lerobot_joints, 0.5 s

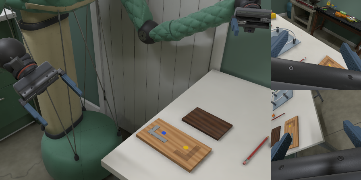R joints -26 22 35 134 -139 58 15, 512 -559 208, 85 -5 -52, -23 -93 -30, 110. L joints 32 -6 -10 89 65 -69 131, 900 -99 333, 35 -93 -15, -93 -35 4, 110. Torso joints 806. Camera 974 -958 646, -42 72 -56, 86 50 0
{"right_j1.pos": -26.3, "right_j2.pos": 21.8, "right_j3.pos": 34.8, "right_j4.pos": 134.3, "right_j5.pos": -139.1, "right_j6.pos": 58.4, "right_j7.pos": 15.3, "right_grip.pos": 100, "left_j1.pos": 32.0, "left_j2.pos": -5.6, "left_j3.pos": -9.6, "left_j4.pos": 89.2, "left_j5.pos": 65.1, "left_j6.pos": -68.5, "left_j7.pos": 130.7, "left_grip.pos": 100, "t1.pos": 806.1}

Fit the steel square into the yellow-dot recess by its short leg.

{"right_j1.pos": -11.5, "right_j2.pos": 20.6, "right_j3.pos": 20.2, "right_j4.pos": 134.4, "right_j5.pos": -156.4, "right_j6.pos": 85.4, "right_j7.pos": 35.4, "right_grip.pos": 100, "left_j1.pos": 31.9, "left_j2.pos": -5.6, "left_j3.pos": -9.6, "left_j4.pos": 89.4, "left_j5.pos": 65.0, "left_j6.pos": -68.5, "left_j7.pos": 130.9, "left_grip.pos": 100, "t1.pos": 806.2}
